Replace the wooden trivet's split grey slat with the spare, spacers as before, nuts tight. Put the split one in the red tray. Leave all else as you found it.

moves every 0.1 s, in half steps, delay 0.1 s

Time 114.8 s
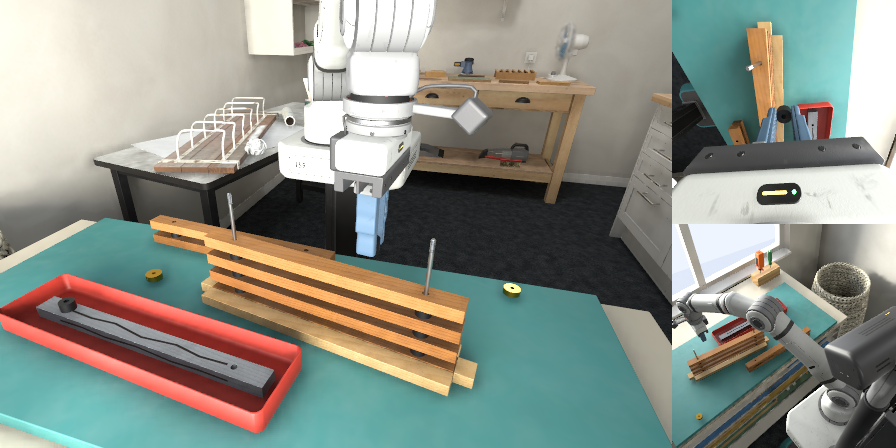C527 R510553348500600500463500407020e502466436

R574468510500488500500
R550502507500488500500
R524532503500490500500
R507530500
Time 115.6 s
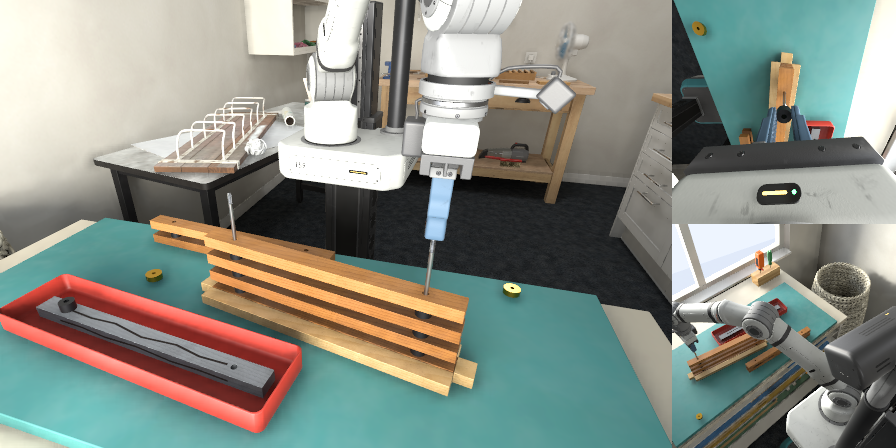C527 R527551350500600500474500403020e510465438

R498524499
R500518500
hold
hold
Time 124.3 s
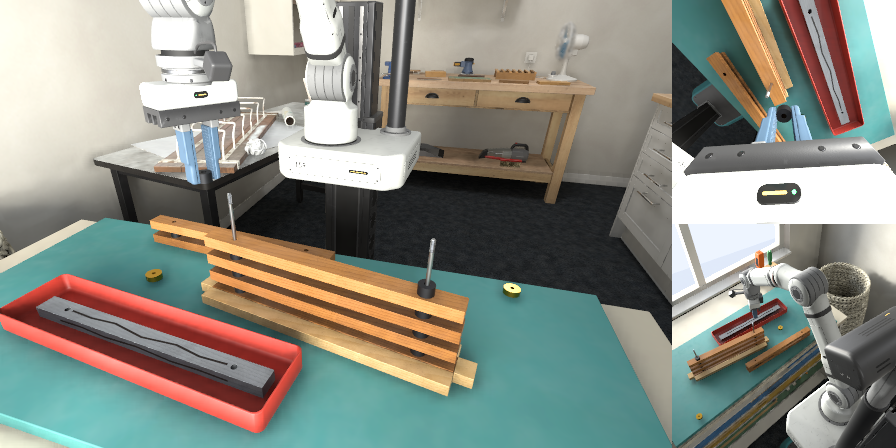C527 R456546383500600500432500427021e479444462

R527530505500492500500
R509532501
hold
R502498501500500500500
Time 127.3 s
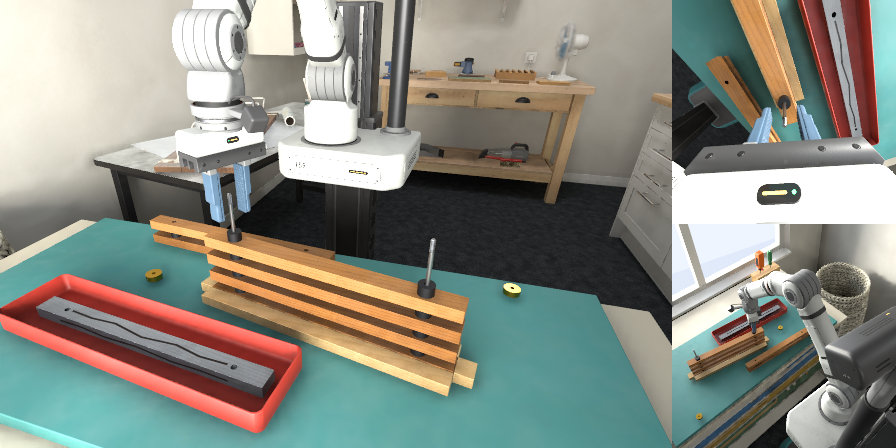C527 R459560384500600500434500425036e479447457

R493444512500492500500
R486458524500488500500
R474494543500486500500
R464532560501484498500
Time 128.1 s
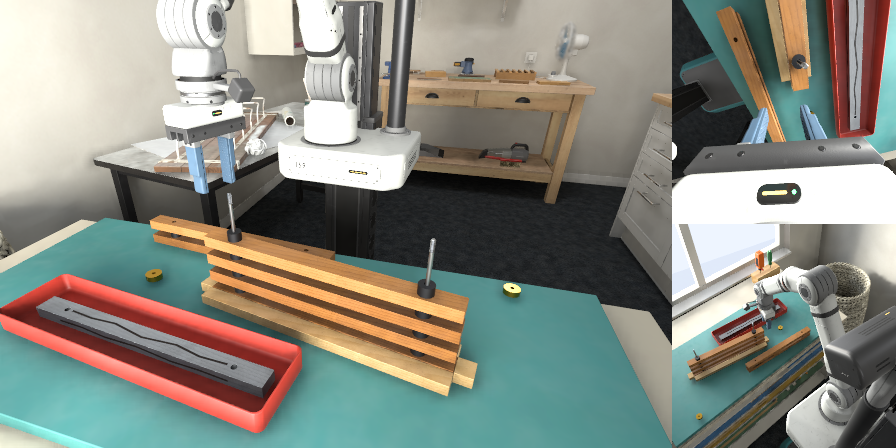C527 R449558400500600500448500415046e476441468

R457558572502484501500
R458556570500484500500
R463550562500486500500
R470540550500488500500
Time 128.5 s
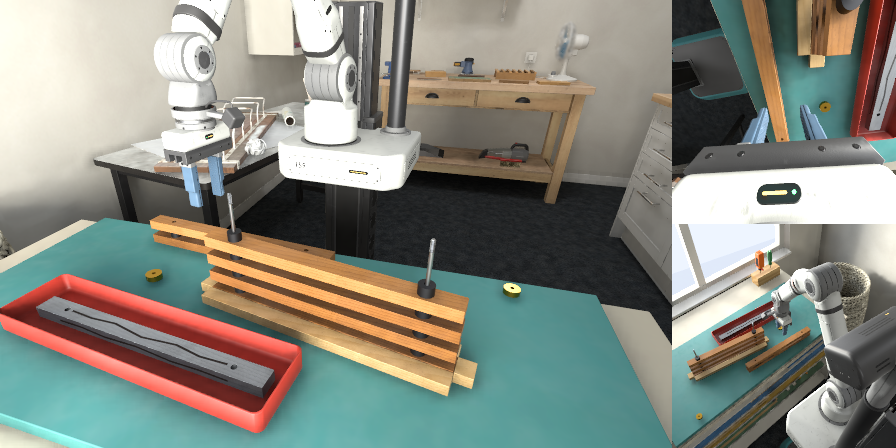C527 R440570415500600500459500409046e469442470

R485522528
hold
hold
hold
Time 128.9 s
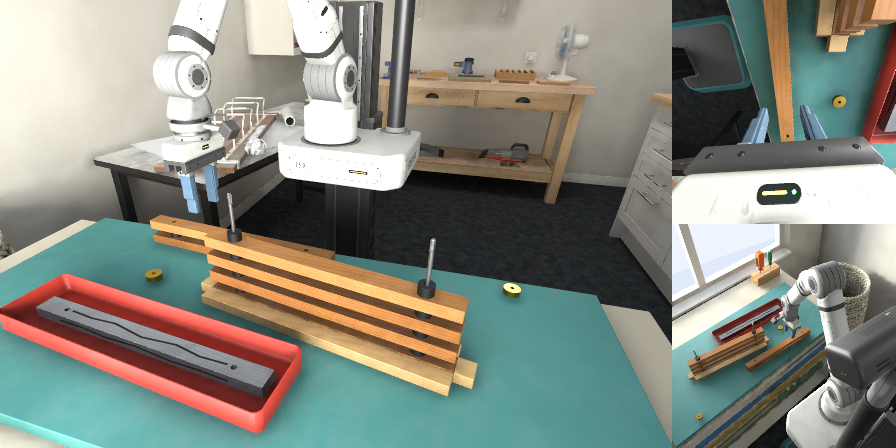C527 R436576422501600500463500407046e466443470

hold
hold
R521516492
R544534482
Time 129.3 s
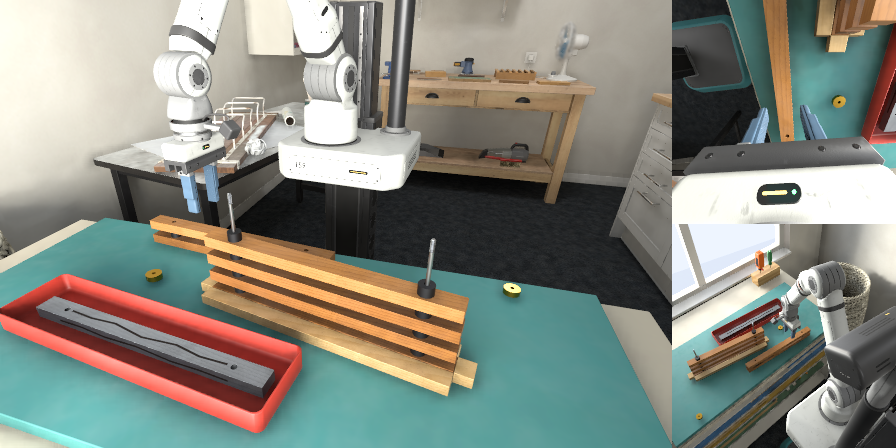C527 R436576422500600500463500407046e466443470

R560548473
R564556471
R549568481
R527576490
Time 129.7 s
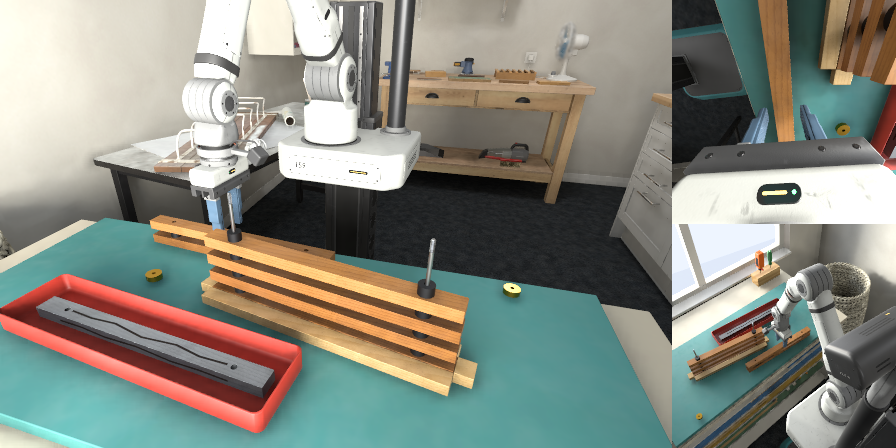C527 R449587417500600500463500407046e468447461

R511568497
R503548499
R500524500
hold
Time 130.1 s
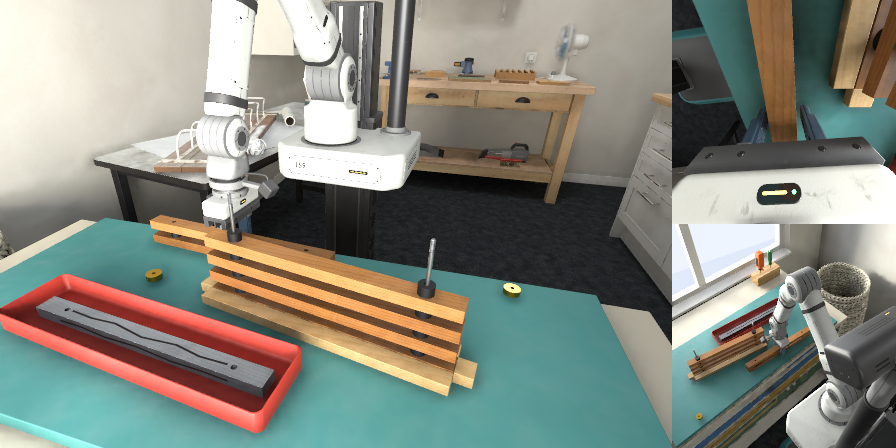C527 R451600416500600500463500407046e466456451

R500500500
R500498500500500500460
R500500500500500500460
R500500500500500500460
R500500500500500500460
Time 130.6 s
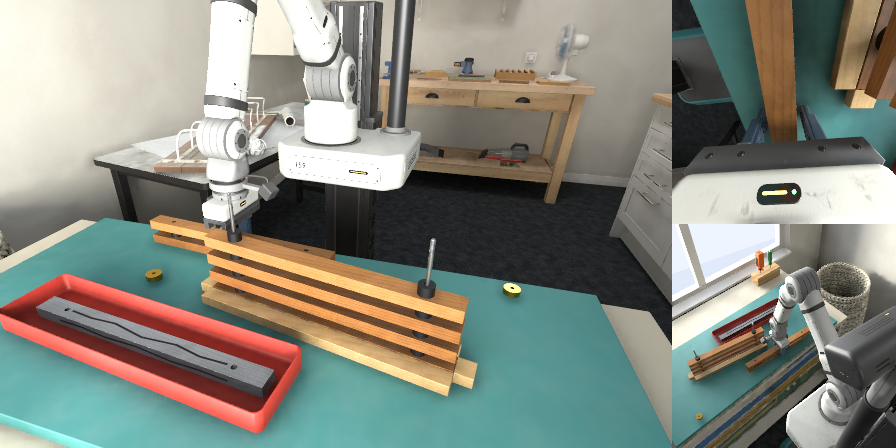C527 R451600416500600500463500407042e466456451

R500498500500500500467
hold
hold
hold
R500492500
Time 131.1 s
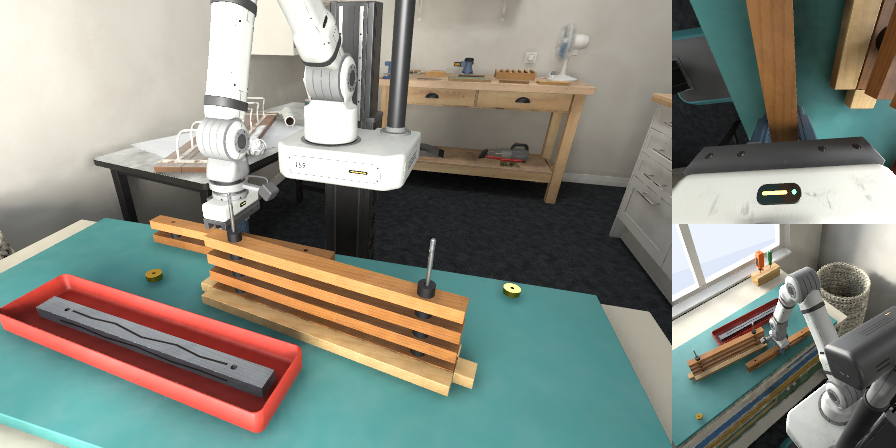C527 R451600416500600500463500407030e466456451

R500482500
R504448498500502500500
R508416491
R519398481500502500500
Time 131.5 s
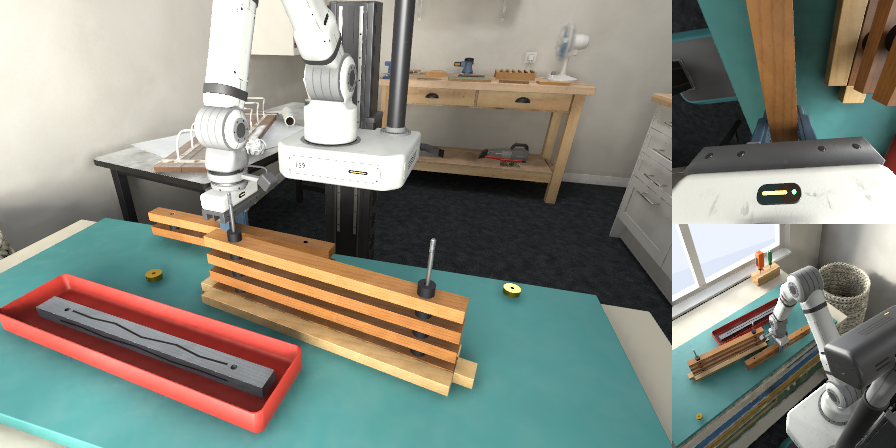C527 R451590415500600500462500407030e469450457

R529398468500502500500
R538406453500504500500
R546416444
R554426434500502500500
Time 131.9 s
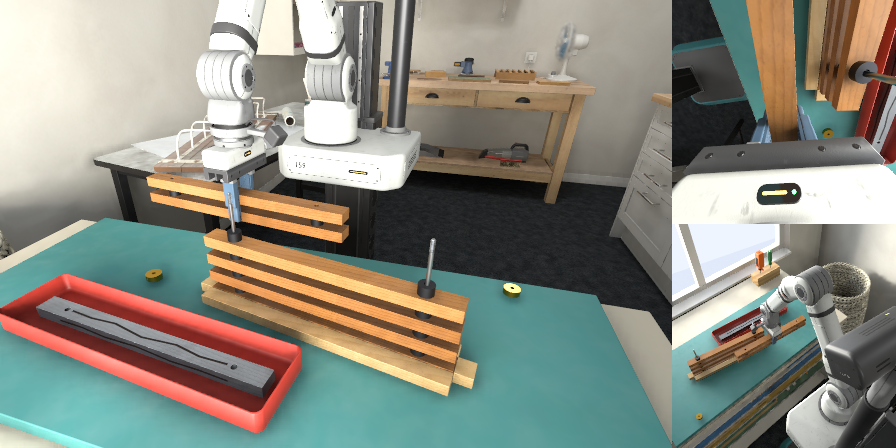C527 R458572408500600500460500408030e476443464

R559432430500502500500
R560436429500502500500
R560438429
R560438429498502499500
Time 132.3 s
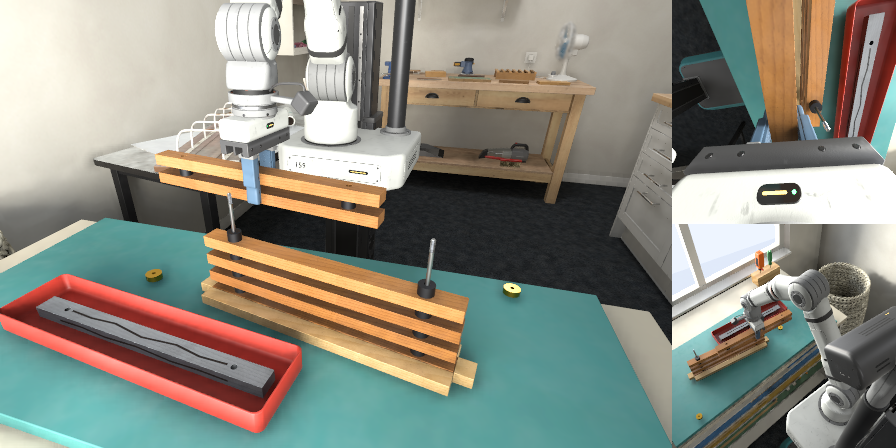C527 R471558393500600500459500409030e484441465

R560438429
R560436429500502500500
R559440430500502500500
R556464434498504499500
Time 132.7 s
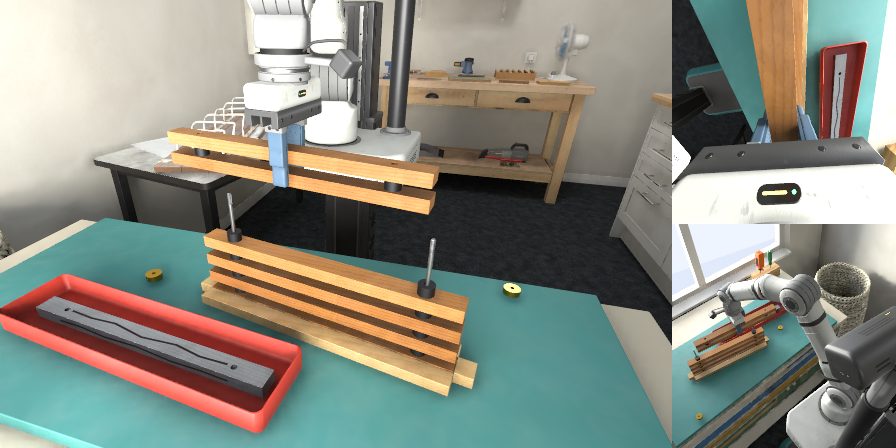C527 R484545378499600500457500410030e490443461

R550494441
R531530460500502500500
R514552480500502500500
R505540496
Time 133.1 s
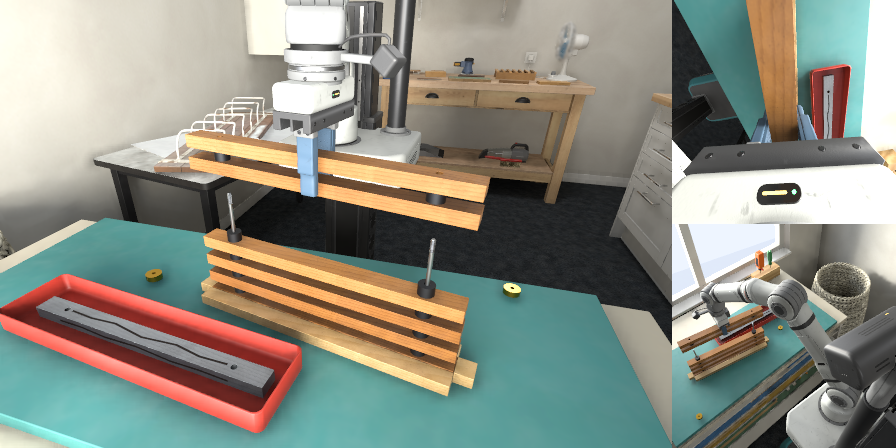C527 R493548367499600500455500411030e494450451

R502512501
hold
hold
hold
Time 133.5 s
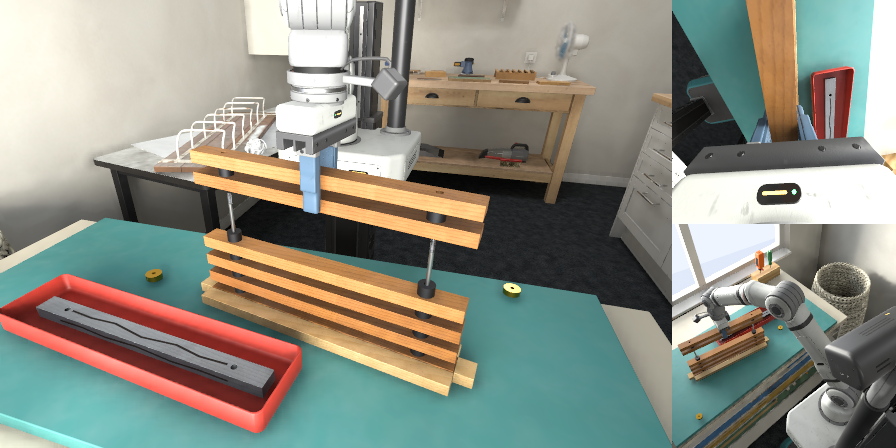C527 R493550367500600500455500411030e494451451

R500504500
R500512500
R499516502
R499514502
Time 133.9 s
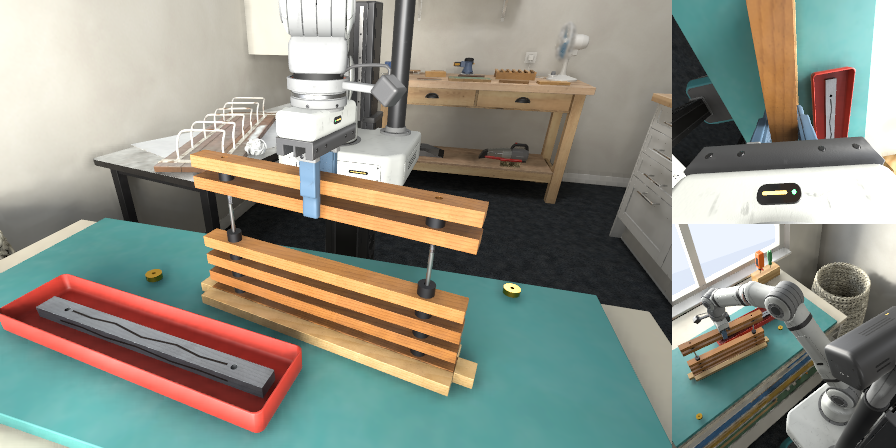C527 R493552367500600500455500411030e494451450

hold
R500500500
hold
hold
R500522500
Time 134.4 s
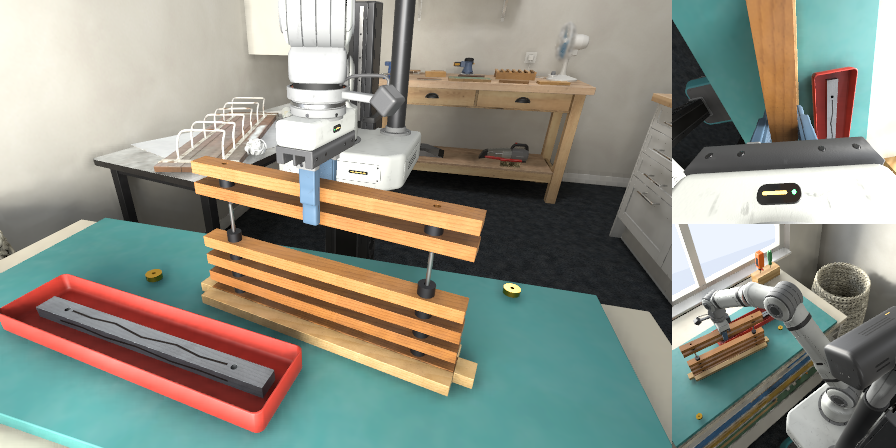C527 R493554367500600500455500411030e494452449

R500546500
R502562501
R501558503
R501538503
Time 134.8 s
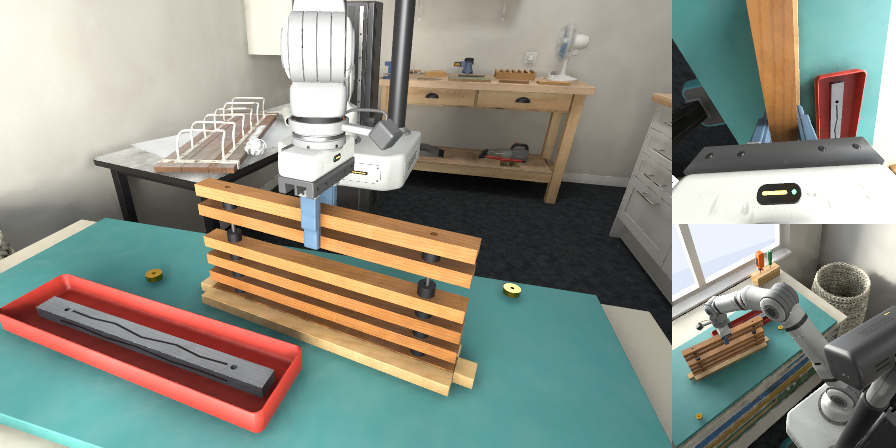C527 R493565367500600500455500411030e494455446

R500516500500500500516
hold
R499500502500500500500
hold
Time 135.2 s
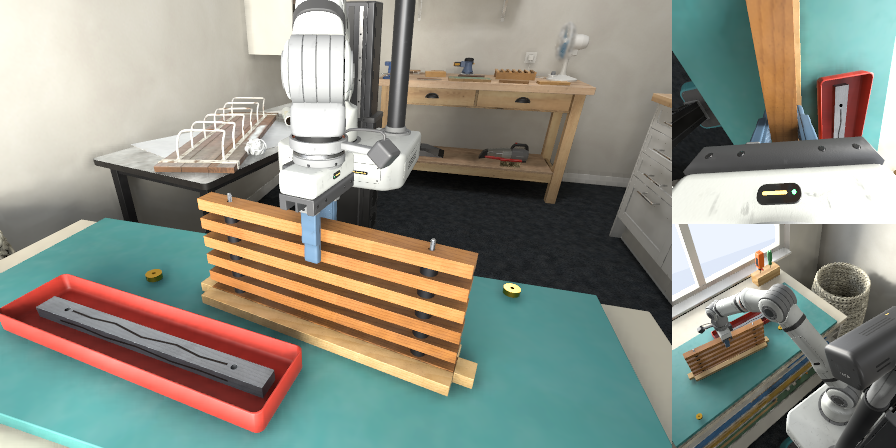C527 R493568367500600500455500411035e494457444

hold
hold
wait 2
R500478500
R500454500
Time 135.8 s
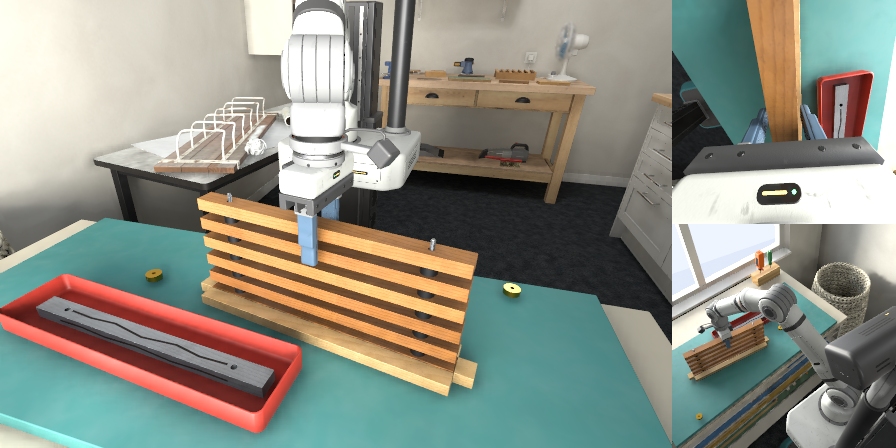C527 R493568367500600500455500411046e494456445

R500438500
R499432502500498500500
R487422506500490500500
R468418514500482500500
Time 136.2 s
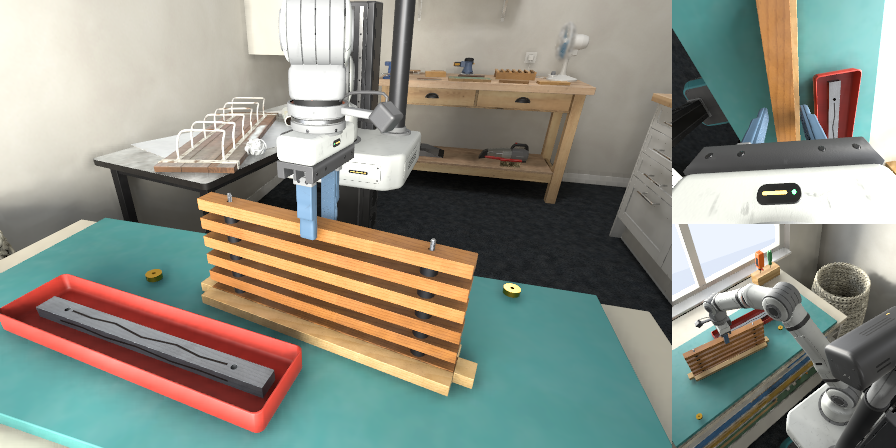C527 R493555367500600500457500410046e494451450

R438442526500476500500
R413476536500476500500
R401502540502478501500
R397514543502480501500
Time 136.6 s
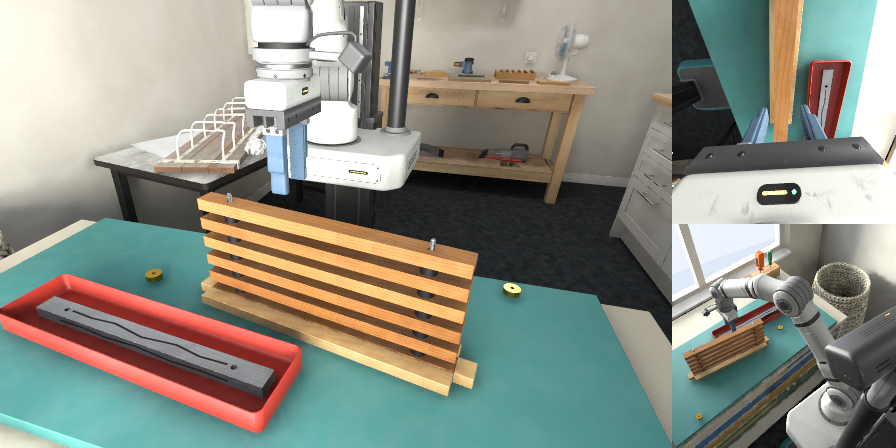C527 R481545372500600499470500405046e489447456

R399518544500480500500
R397520543500480500500
R398520541500480500500
R400522542502480501500
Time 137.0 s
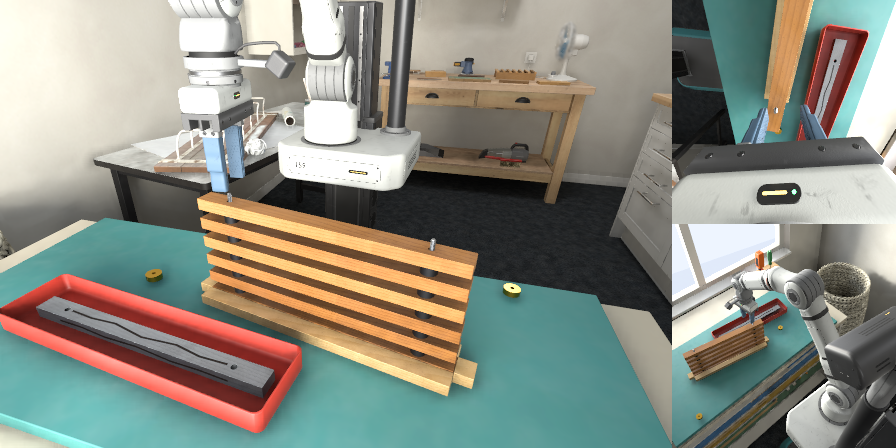C527 R456549382501600500487500401046e477445460

R400524542502480501500
R400530542499478502500
R406544539499476502500
R415558535502476501500
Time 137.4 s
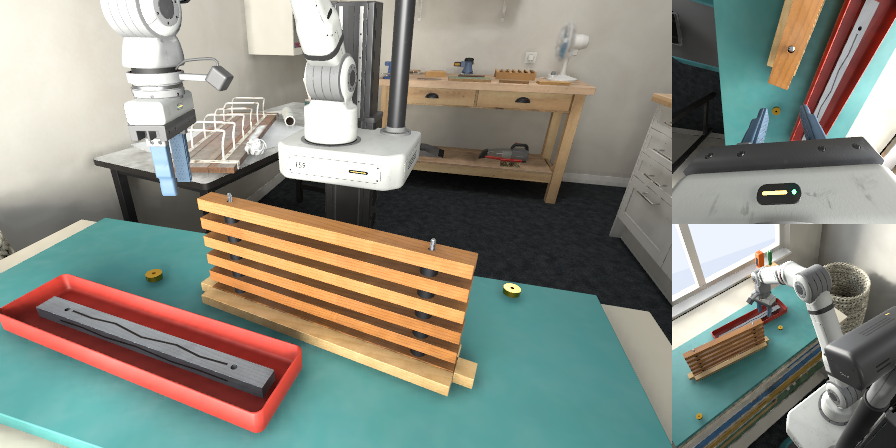C527 R437554389501600500501500400046e470446462

R429576529502476501500
R442588523499474502500
R461600518499476502500
R477604512500478500500
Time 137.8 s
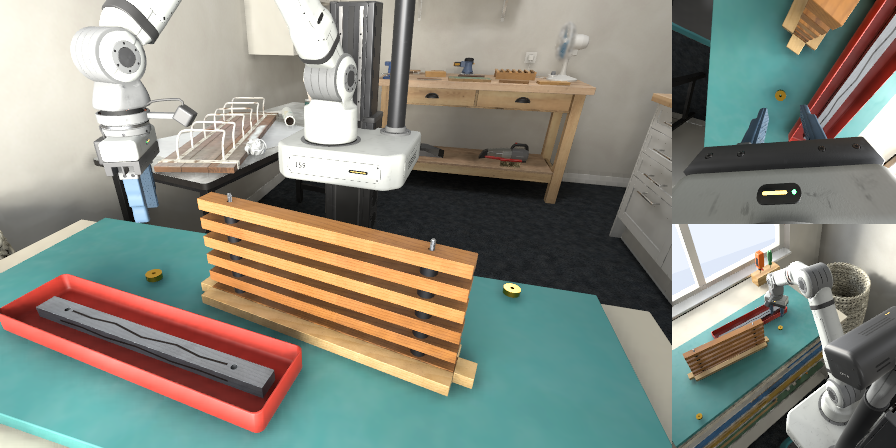C527 R420572396500600500522500402046e457456456

R488596504500482500500
R496576500499486502500
R500542500499492502500
hold
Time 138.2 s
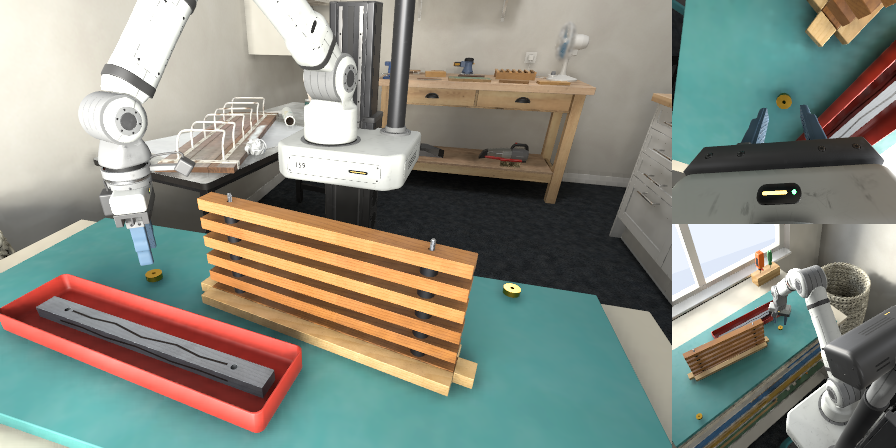C527 R417591397500600500534500406046e452464450

hold
hold
R502520501
R502540501
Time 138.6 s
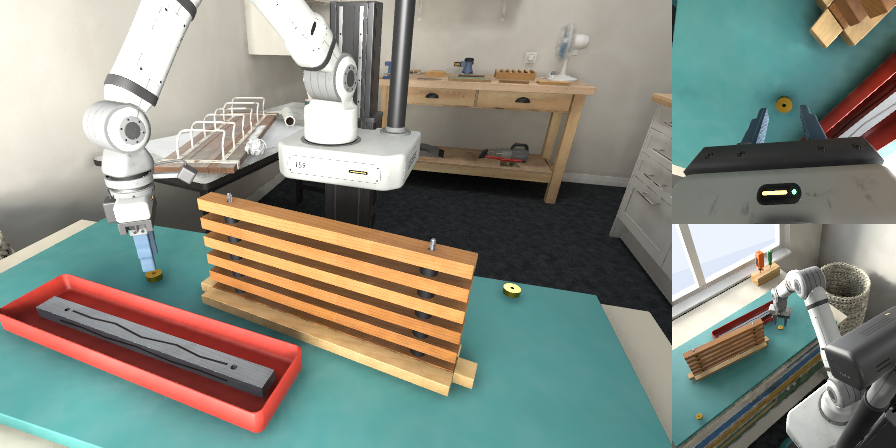C527 R417591397500600500534500406046e452465450

R500544500
R500532500
R500516500
R500506500
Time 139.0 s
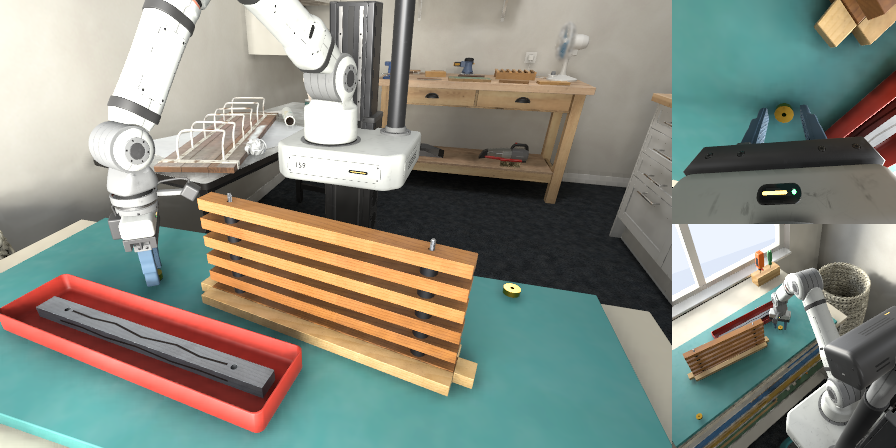C527 R418599397500600500534500406046e450469447

hold
R500500500500500500460
R500498500500500500460
R500498500500500500460
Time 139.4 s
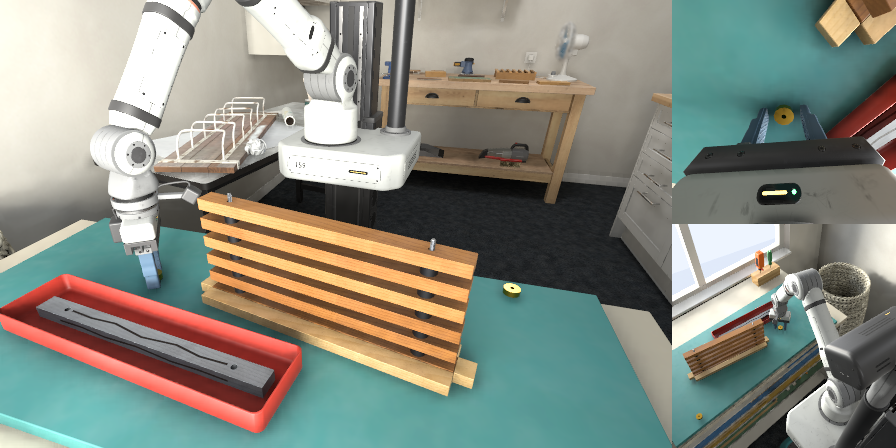C527 R418600397500600500534500406042e450470447

R500500500500500500467
hold
hold
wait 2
R500494500
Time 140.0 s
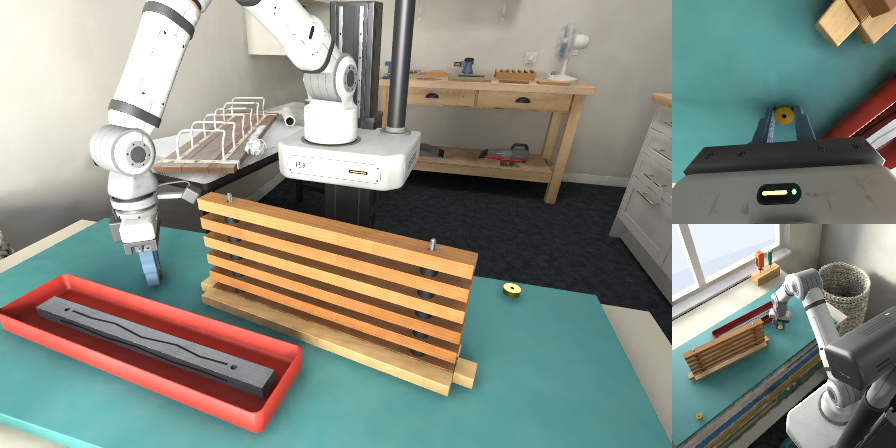C527 R418600397500600500534500406027e450470447

R500482500500498500500
R502452501500490500500
R502420501500482500500
R505400499500476500500
